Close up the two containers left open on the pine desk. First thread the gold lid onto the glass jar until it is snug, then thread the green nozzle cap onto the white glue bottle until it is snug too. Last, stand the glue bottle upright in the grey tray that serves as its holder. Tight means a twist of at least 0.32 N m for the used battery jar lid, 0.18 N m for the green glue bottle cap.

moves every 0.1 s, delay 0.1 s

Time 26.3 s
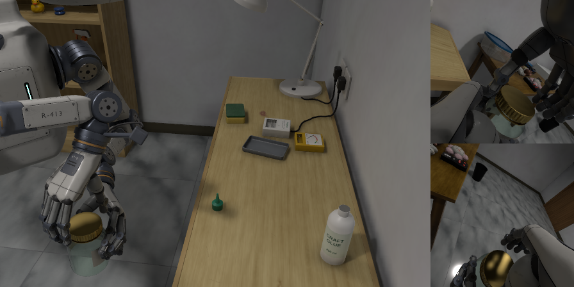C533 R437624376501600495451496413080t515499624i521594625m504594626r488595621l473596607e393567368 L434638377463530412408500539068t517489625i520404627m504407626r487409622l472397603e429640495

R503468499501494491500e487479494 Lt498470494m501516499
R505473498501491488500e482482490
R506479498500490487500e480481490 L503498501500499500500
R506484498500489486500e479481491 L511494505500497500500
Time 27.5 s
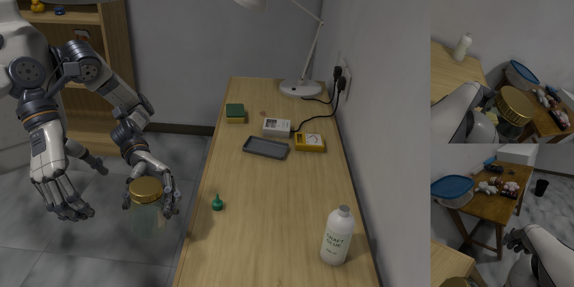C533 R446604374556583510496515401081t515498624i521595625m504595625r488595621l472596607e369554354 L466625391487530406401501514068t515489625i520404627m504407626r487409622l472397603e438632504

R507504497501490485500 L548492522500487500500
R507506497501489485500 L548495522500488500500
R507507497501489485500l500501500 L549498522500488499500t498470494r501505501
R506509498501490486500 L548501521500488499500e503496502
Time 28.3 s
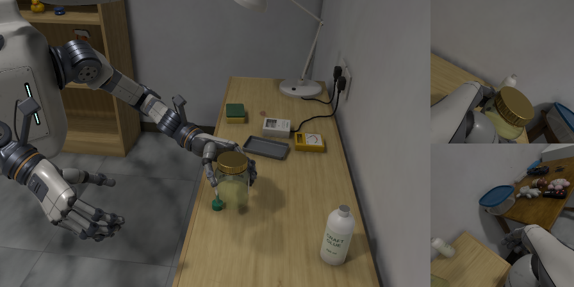C533 R453610373578552535534511407082t515498624i521595625m504595625r488596621l472595607e352575344 L509624410522530407403502478068t513489625i520404627m504407626r487408622l472397603e443626508

R508519496501490485500e482547503 L545516520501488500500e503509488
R507518497501491487500e484544507 L545519520500488500500e503510485
R505515497500492489500e488538509 L540521518500490499500t502470494i500506501e502510484
R504513497500494491500e491530509 L529525513500492499500e499512484
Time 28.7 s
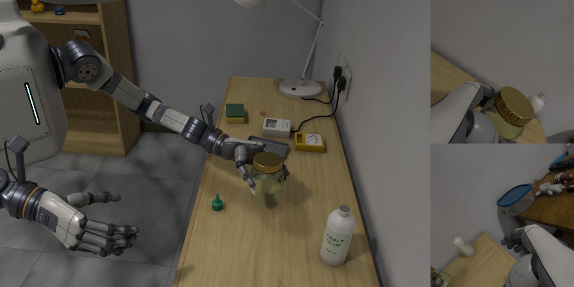C533 R457618372581535548550503413082t515498624i521595625m504595625r488596621l472595607e345595345 L530632420538530412408502461068t513489625i520404627m504407626r487408622l472397603e445629503

R502509498500497494500e495521507 L517526508500495500500e495513485
R501503499e498510504 L506521503e494510489
L501515501e495506493
hold
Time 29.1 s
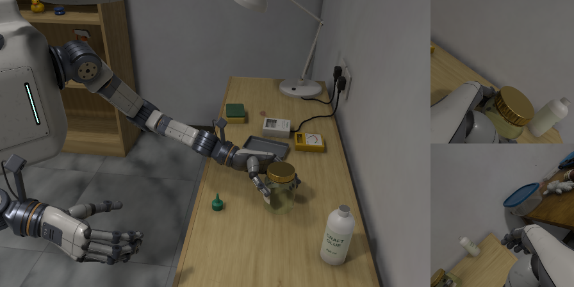C533 R458620372581529551554499416082t515498624i521595625m504595625r488596621l472595607e342604348 L537642423543530415410503456068t515489625i521404627m504407626r488408622l472397603e443634497

L499502500
L499502500
hold
Lt500481497i499504501m500511499r500503500
Lt500495500i500501500m500503500r500501500
Lt500501500i500499500m500499500r500498500
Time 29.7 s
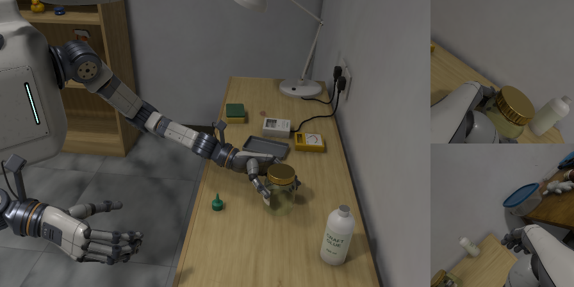C533 R458620372581529551553500415082t515498624i521595625m504595625r488596621l472595607e342604348 L537643423543530415410503456070t515490624i521403626m504406626r488407622l472397603e443634497

Lt500503500i500498500m500496500r500496500
Lt500507499i500495499m500493500r500493500
Lt500525497i499495499m500488500r500488500l500499500
Lt500522497i499495498l500499499
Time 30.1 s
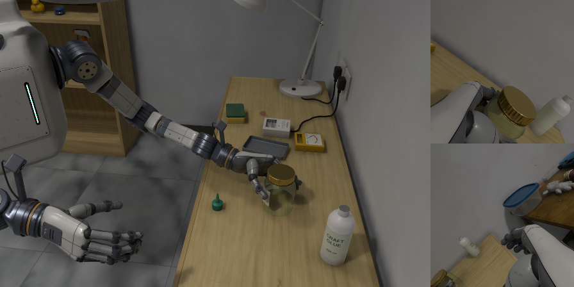C533 R458620372581529551553500415082t515498624i521595625m504595625r488596621l472595607e342604348 L537643423543530415410503456087t515501624i521398626m504398626r488399622l472397603e443634497

Lt500513498i500495498m500495499
Lt500501500i500498499l500498499
hold
hold
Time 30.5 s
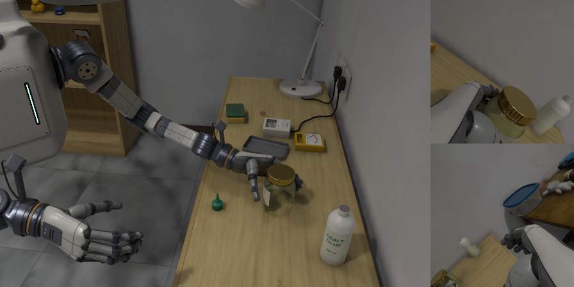C533 R458620372581529551553500415082t515498624i521595625m504595625r488596621l472595607e342604348 L537643423543530415410503456096t515513623i521394624m504394625r488394622l472397603e443634497

hold
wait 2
L500497500
L500488501
L500476502
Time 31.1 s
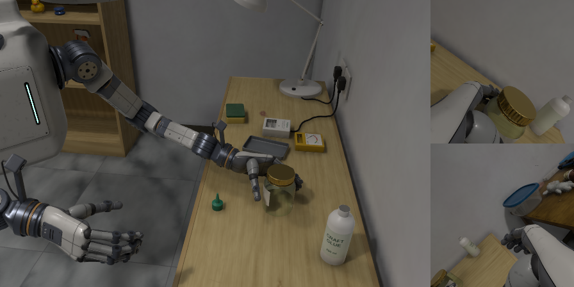C533 R458620372581529551553500415082t515498624i521595625m504595625r488596621l472595607e342604348 L537642423543530415410503456096t515513623i521394624m504393625r488394622l472396602e444633498

L499463502
L499455501500499500500t500499500m500501500e518480515
L500451498500498500500e522478510
L503454490500497500500t500497501i500502501m500503500r500502500l500502501e525481499
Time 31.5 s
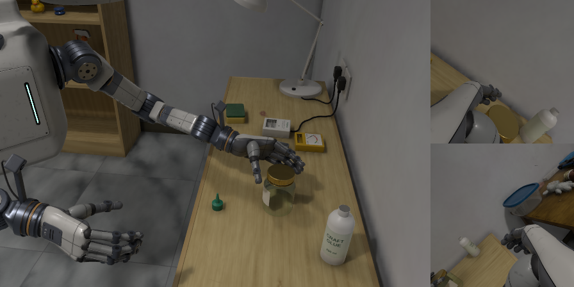C533 R458620372581529551553500415082t515498624i521595625m504595625r488596621l472595607e342604348 L536628424543530415411503455096t515512623i521394624m504394625r488394622l472396602e448628502

L508465475499494500500t500498501e530490478
L513480463499490500500t500496501i500505501m500504500r500504500l500503502e529502456
L517488458499488500500
L517493457499487500500t500495500i500505500m500504500l500500501
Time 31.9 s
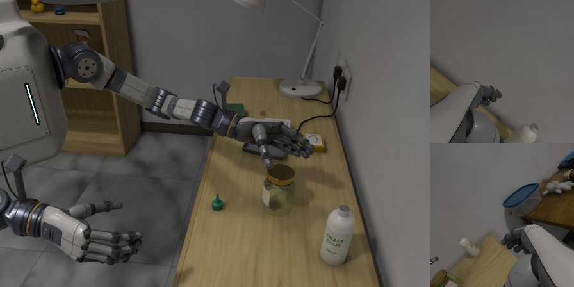C533 R458620372581529551553500415082t515498624i521595625m504595625r488596621l472595607e342604348 L541612412553530421417502445095t515508624i521399625m504398625r488397622l472398604e463625486

L520496459499487500500t500494502i500503501r500504500l500503502
L522498461499487500500t500497500i500503500m500503500r500501500l500502501e508496436
L520500472499489500500t500496501i500503501r500505500l500504502e506491452
L515501482499492500500t500486501i500508501m500504501
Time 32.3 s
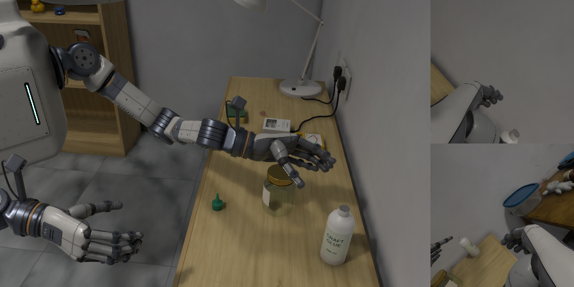C533 R458620372581529551553500415082t515498624i521595625m504595625r488596621l472595607e342604348 L551611395567529432429501430085t515503625i521403626m504401625r488400622l472401605e467624460

L509502490500495500500t500501500i501500500m500501500
R500500500500499500500 Lt500493500i500504500m500503500
Lt500504499i500497499m500501500
Lt500492500i500503500m500503500
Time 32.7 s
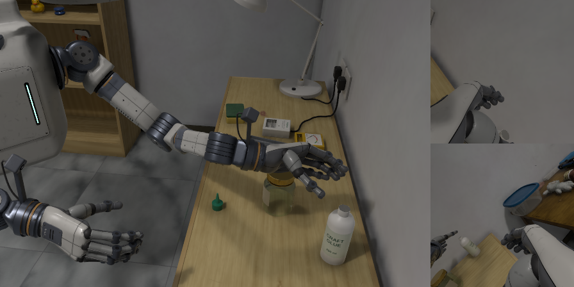C533 R458620372581529551554500416082t515498624i521595625m504595625r488596621l472595607e342604348 L554611392572529436433501425077t515498626i521406626m504404625r488404622l472403606e467623455

Lt500506499i500497499m499500500
L503506497
L508515492i500498500m500499500
L512525488
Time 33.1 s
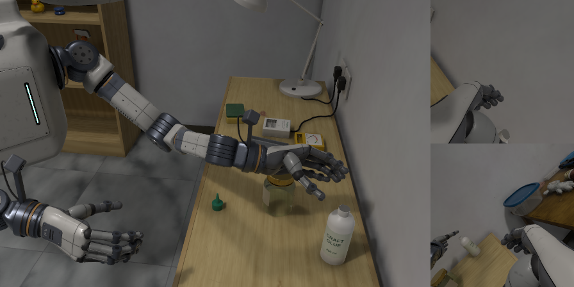C533 R458621372581529552554500416082t515498624i521595625m504595625r488596621l472595607e342604348 L556614390572529436433501425081t515501625i521405625m504405625r488404622l472403606e467623453

L514531486t500499500i500502500m500502500r500502500l500502501
L512534488t500496500i500503500r500503500
L508534491t500499500i500501500m500502500r500501500
L505531495t500497500i500502500m500502500r500503500l500502501
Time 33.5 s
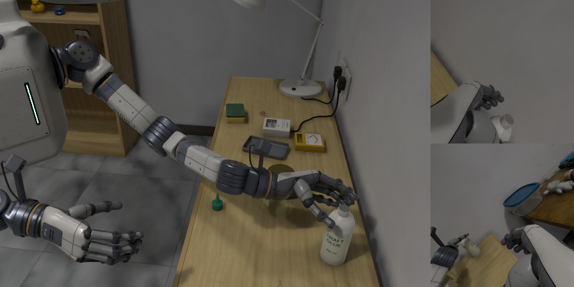C533 R458620372581529552554500416082t515498624i521595625m504595625r488596621l472595607e342604348 L561628385572529436433501425076t515499625i521407626m504407625r488406622l472405607e465621446

L503527498t500488500i500507500m500504500r500504500l501503501
L502523499t500499500i500501500m500501500
L501520499t500489500i500506500m500505500
L500512500t500504500i500499500m500501500
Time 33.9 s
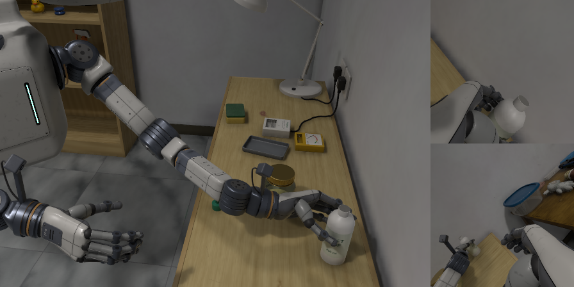C533 R458620372581529552554500416082t515498624i521595625m504595625r488596621l472595607e342604348 L562639384572529436433501425067t515493625i521411626m504410625r488410622l473408608e464621443

L500505500t500503499
hold
Lt500499500i500503500m500504500r500503500l500503501
Lt500495500m500505500r500504500l500507501
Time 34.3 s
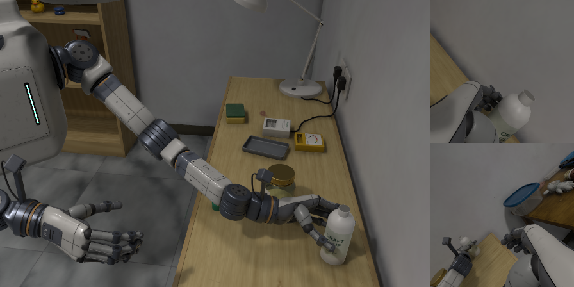C533 R458620372580529552554500416082t515498624i521595625m504595625r488596621l472595607e342604348 L562640384572529436434500425068t515495624i521411626m504411625r488411622l473409608e464621443

Li500504500m500505500r500504500
Lt500496500i500504500m500505500r500504500l500505500
Lt500496500i500504500m500505500r500504500l500504500
Lt500496500i500504500m500505500r500505500l500504500
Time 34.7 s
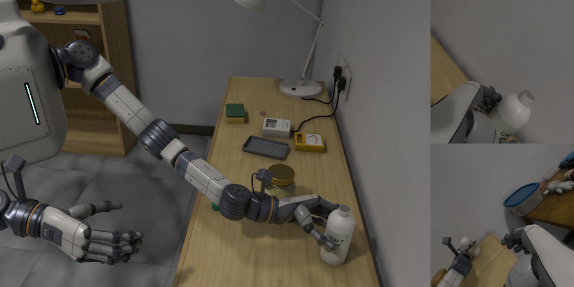C533 R458620372580529552554500416082t515498624i521595625m504595625r488596621l472595607e342604348 L562640384572529437434500425056t515489624i521417626m504418625r488416622l473417609e464621443

Lt500496500i500505500m500505500r500505500l500504500
Lt500496500i500505500m500505500r500505500l500504500
Lt500496500i500505500m501500500r500505500l500504500
L500500500500501500500t500496500i500506500m500499500r500505500l500504500
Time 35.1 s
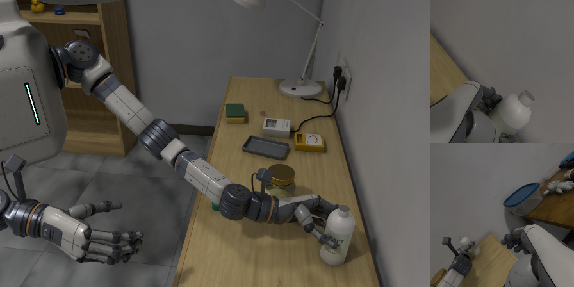C533 R458620372580529552554500416082t515498624i521595625m504595625r488596621l472595607e342604348 L562640384572529437434500425048t515485624i521422626m504422626r488421622l473422609e464621443

Lt500498500i500502500m500501500r500501500l500504500
Lt500486498i500507499m500505499r500502499
Lt501474494i500513497m500508498r500504499
Lt502468491i500516496m500509497
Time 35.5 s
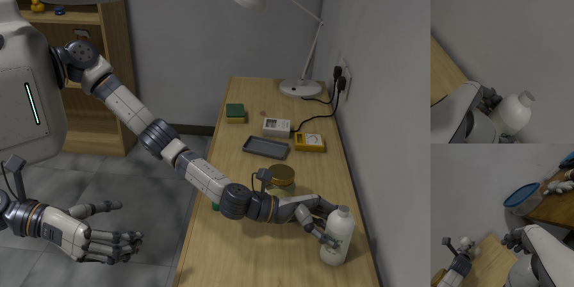C533 R458620372580529552554500416082t515498624i521595625m504595625r488596621l472595607e342604348 L562640384571529436433500426044t515483624i521424625m504423625r488423622l473426609e464621443

Lt502470492m500509498
Lt502469492i499517497m500511498r500505499l500502500
Li499518496
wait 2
L498489500
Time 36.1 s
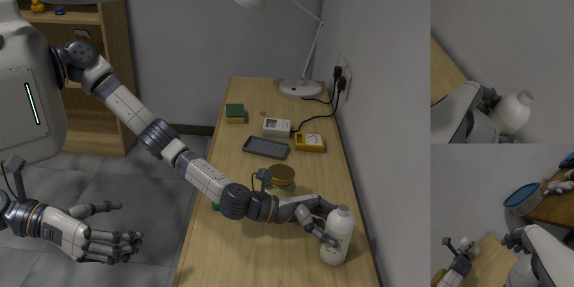C533 R458620372580529552554500416082t515498624i521595625m504595625r488596621l472595607e342604348 L562640384571529436433501426043t516482624i521425625m504423625r487423621l473428609e464621443

L496477500
L486467501499502500500e501508519
L474464503500505500500
L462467505500507500500
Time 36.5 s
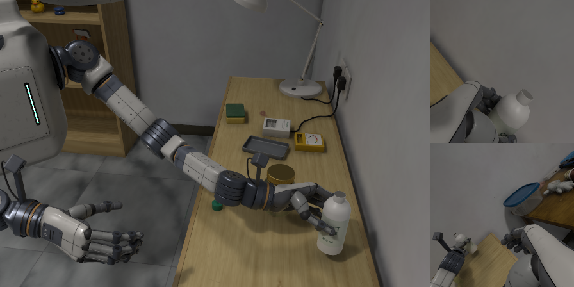C533 R458620372580529552554500416082t515498624i521595625m504595625r488596621l472595607e342604348 L556628385569529434431500428043t516482624i520425625m503424625r487423621l473428609e464625451

L455471506500508500500
L450479506500509499500e491514532
L449487506500509499500e490512530
L446495506500510500500e487512530
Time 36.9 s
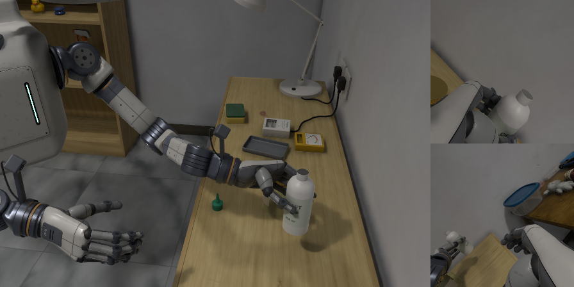C533 R458620372580529552554500416082t515498624i521595625m504595625r488596621l472595607e342604348 L534619387560530426422501437043t516482624i520425625m503424625r487423621l473428609e460631464

L446501506499510500500e485512529
L448510506499509500500e482512529
L450517506500509500500t501469491e480511529
L453523506500509499500e477509528
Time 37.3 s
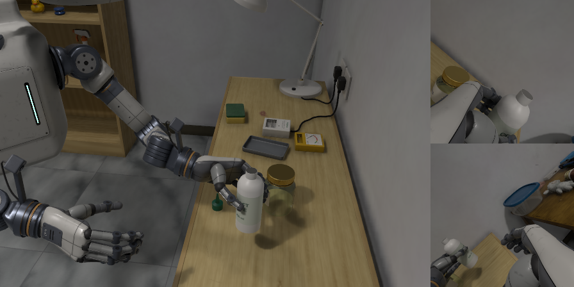C533 R458621372580529552554500416082t515498624i521595625m504595625r488596621l472595607e342604348 L511623390549530418414500449043t516482624i520425625m503424625r487423621l473428609e452636477

L455529505500508499500e476508528
L465531504500506500500e478505522
L475529502499505500500e482503516
L487523501
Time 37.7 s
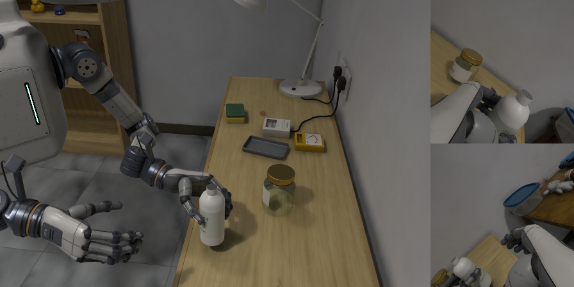C533 R458620372580529552554500416082t515498624i521595625m504595625r488596621l472595607e342604348 L496634391542529414410501456043t515482624i520425625m503423625r487423621l473428609e444639485

L496518501
L500509500
L500503500501500501500
hold
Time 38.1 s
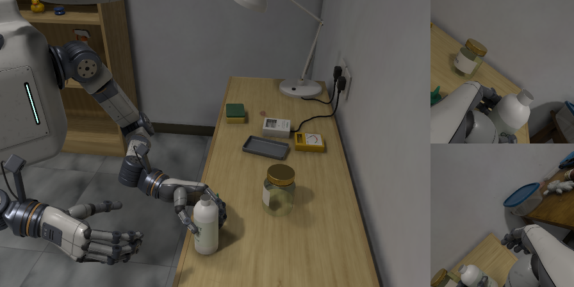C533 R458620372581529552554500416082t515498624i521595625m504595625r488596621l472595607e342604348 L494640391541529413409501458043t516482624i521425625m504423625r487423621l473428609e440640487

hold
L500503501t500476495i500513498m501508498r501503500
Lt500492499i500504500m500503500r500501500
Lt500501500i500499500m500499500r500499500l500499500
L500502501500500500500t500503500i500497500m499497500r500497500l500496500
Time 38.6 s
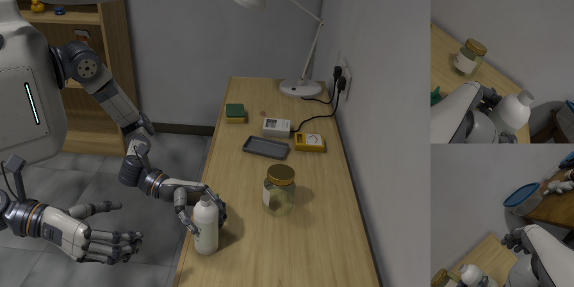C533 R458621372580529552554500416082t515498624i521595625m504595625r488596621l472595607e342604348 L494640391541529413409501458044t516483624i521424626m504423625r488423622l473428609e440640487

Lt500504500i500495500m500495500r500495500l500494500
Lt499516499i499483499m500484499r500484500l500483499
Lt499519499i500483500m500484500r500484500l500481498
Lt499513500
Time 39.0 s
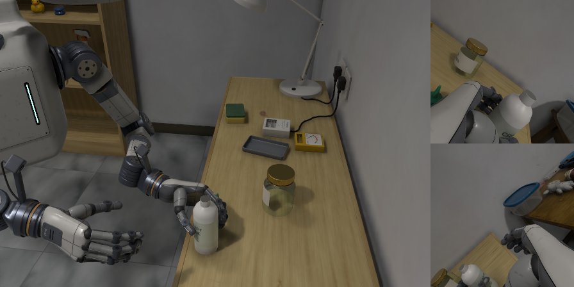C533 R458621372580529552554500416082t515498624i521595625m504595625r488596621l472595607e342604348 L494641392541529413409501458067t516494624i521412625m504412625r488411622l472415609e440639488

Lt500504500
Ll500497499
L499499501
L497492506t500499500
L494484514t500498501r500501500l499500500
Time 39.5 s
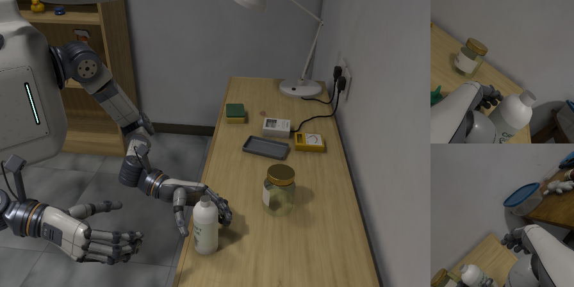C533 R458620372580529552554500416082t515498624i521595625m504595625r488596621l472595607e342604348 L494640392541529413409501458083t515502624i521404626m504404626r488404622l472404607e440639489

L492478523503501501500t500493501i500502500m500501500l500501500e508488522
L492475527507503501500t500496500i500504500m500504500r500504500l500502501e514481527
L497482522512505501500t500492501m501502500e519477524
R501500501 L502491516516506501500t500499500i500504500m500504500r500504500l500501501e523475518
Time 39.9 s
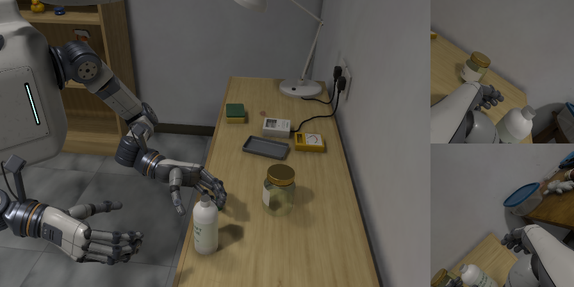C533 R458621372580529552554500416082t515498624i521595625m504595625r488596621l472595607e342604348 L491632401539534414409502460076t515497625i521406626m504406626r488406622l473407608e443635496

R503502502500502500500 L505497512517507501500t500496500m500501500r500503500e525474513
R505504504500503500500 L506499510517507501500t500488500i500506501m500504500r500504500l500503501
R507505506500503500500e508516507 L506499509518507501500t500499499i500504500m500505500r500504500l500503501
R510506508500504500500 L507499509518507501500t500500499m500502500r500505500l500504501
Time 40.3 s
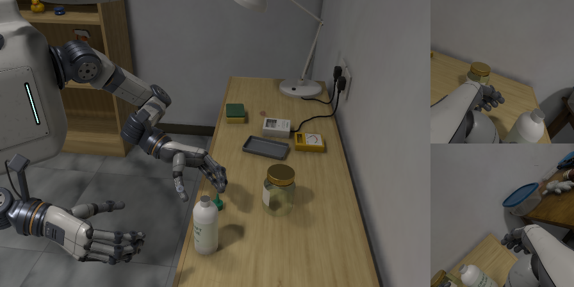C533 R459621373582529549552500414082t515498624i521595625m504595625r488596621l472595607e344608349 L492631407528557423404510472062t515488625i521412626m504410626r488411622l472409609e456621504

R511508509501505500500 L507500509517507501500t500490498i500508499m500505499
R512508510501506500500 L506500509517507501500t500498500i500504500m500505500r500504500l500504500
R514510512500506500500e518522515 L506500508518507501500i500501500m500501500e519469502
R516511513500507500500e519526520 L506500508517507501500t500504500i500501500m500504500r500503500l500503500
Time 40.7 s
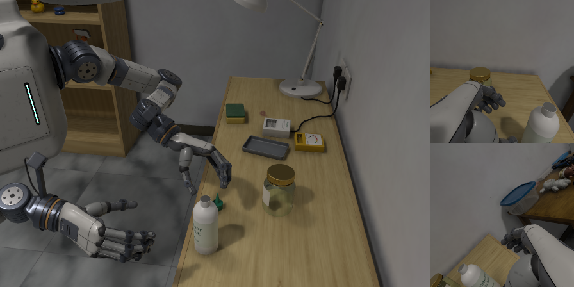C533 R464624376585529544546500411082t515498624i521595625m504595625r488596621l472595607e349614353 L494631411520574436402514484052t515484624i521419625m504415625r488415622l473414609e462612505

R516511513500507500500 L506500509517507501500t500501500i500501500m500503500l500501500
R514510512500507500500 L506500508517507501500t500499500i500502500m500504500r500502500l500501500
R513509511500506500500 L506500507518507501500t500495500i500502500m501500500
R512508510500505500500 L505501508518507502500t500499500i500501500m500501500l500501500
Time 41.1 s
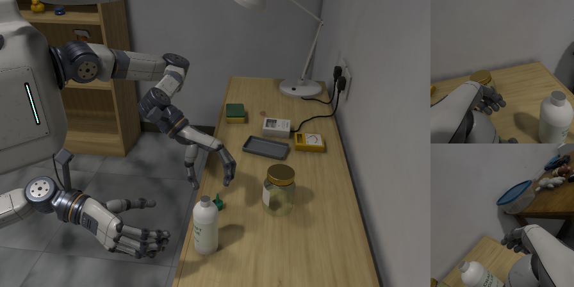C533 R471630382589529534536500407082t515498624i521595625m504595625r488596621l472595607e360624363 L496632416512590459401514501053t515487624i521419626m504419625r488419622l473417609e470597504

R510507508500505500500 L505501508517507502500
R508505507500504500500 L505501508517507501500
R506504506500503500500 L505502507516507501500
R504503504 L504502506514506501500
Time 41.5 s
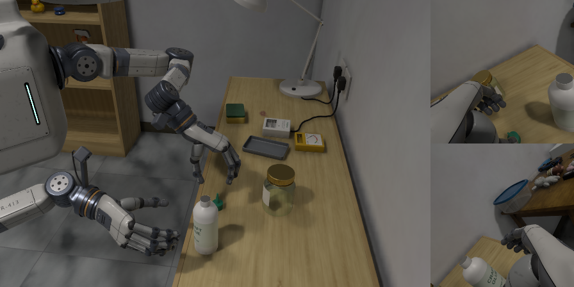C533 R476632386591529529530500405082t515498624i521595625m504595625r488596621l472595607e364628368 L498633420507598483402510515051t515486624i521420625m504420625r488419622l473417609e473596501

R502503502 L503501505511505501500
R501501501 L502501503508503500500
L501500501504501500500
L500500500
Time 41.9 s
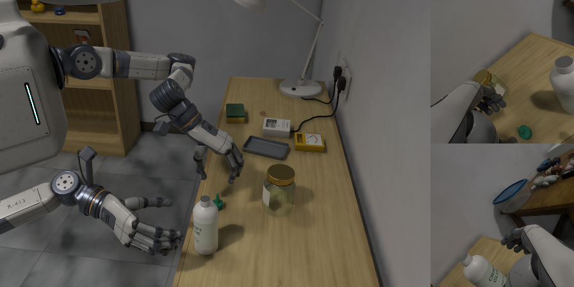C533 R476633386592529528529500404082t515498624i521595625m504595625r488596621l472595607e365628369 L499634423506600497403506522051t515486624i521420625m504420625r488419622l473417609e474598498

hold
hold
R506504502 L501509500500500501500
R513508504t500501500m500499500r500499500l500501500e511500507 L501519499501500502500t500499500i500501500r500501500l500501500
